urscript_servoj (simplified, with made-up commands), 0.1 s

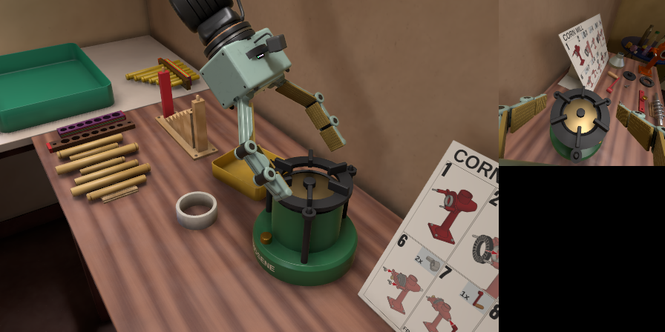R joints 10 47 101 -83 38 -48, 890 -357 968, 24 -66 -72, -94 -34 0, 166. Torso joints 155. Camera 480 -800 1397, 44 69 -58, 84 -54 0
servoj([0.1723, 0.8271, 1.7698, -1.4487, 0.6546, -0.8311])
rq_move(15)
set_torso([0.155])

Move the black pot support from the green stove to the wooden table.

servoj([0.1738, 0.8422, 1.7736, -1.4772, 0.6502, -0.7978])
